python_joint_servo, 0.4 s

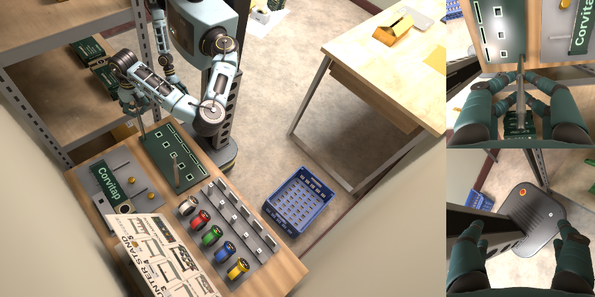R joints -23 53 -63 89 123 -8 5, 63 -168 591, 6 61 -79, 63 -64 -45, 112, tips 19 -66 131, 19 66 131, -19 66 131, -19 -66 131. L joints 79 50 -68 118 90 -105 -115, 409 169 1045, 0 0 -100, 100 -3 0, 9, tips 19 13 130, 19 -13 130, -19 -6 128, -19 5 128. Torso joints 725. Base. Camera 589 856 1880, -36 -39 -85, -82 57 9
right.servo_j([-0.394, 0.917, -1.091, 1.548, 2.150, -0.138, 0.083])
right.gripper.move(0.112)
right.move_thumb(0.019, -0.066, 0.131)
right.move_index(0.019, 0.066, 0.131)
right.move_middle(-0.019, 0.066, 0.131)
right.move_ring(-0.019, -0.066, 0.131)
left.servo_j([1.383, 0.869, -1.192, 2.058, 1.570, -1.832, -2.011])
left.gripper.move(0.009)
left.move_thumb(0.019, 0.013, 0.130)
left.move_index(0.019, -0.013, 0.130)
left.move_middle(-0.019, -0.006, 0.128)
left.move_ring(-0.019, 0.005, 0.128)
torso.move(0.725)
base.move(0.000, 0.000, 0.000)

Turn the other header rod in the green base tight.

right.servo_j([-0.394, 0.915, -1.090, 1.546, 2.149, -0.139, 0.081])
left.servo_j([1.375, 0.913, -1.186, 2.118, 1.587, -1.827, -2.795])
left.gripper.move(0.000)
left.move_thumb(0.019, 0.004, 0.127)
left.move_index(0.019, 0.001, 0.124)
left.move_middle(-0.019, 0.001, 0.124)
left.move_ring(-0.019, -0.001, 0.124)
